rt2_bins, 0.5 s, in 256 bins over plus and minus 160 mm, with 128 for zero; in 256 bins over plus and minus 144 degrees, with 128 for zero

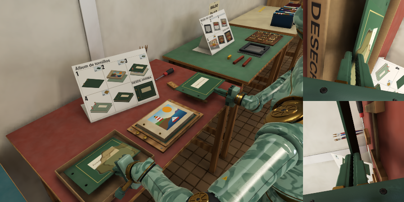R 495 -260 880, 100 1 3, 3 -2 -100, 3. L 527 462 866, 80 -1 -61, 61 0 80, 9. Base. Camera 61 764 1554, 55 -61 -57, -75 -66 -3

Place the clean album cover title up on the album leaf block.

0 128 128 128 128 128 128 255 128 127 113 128 142 128 213 128 128 128
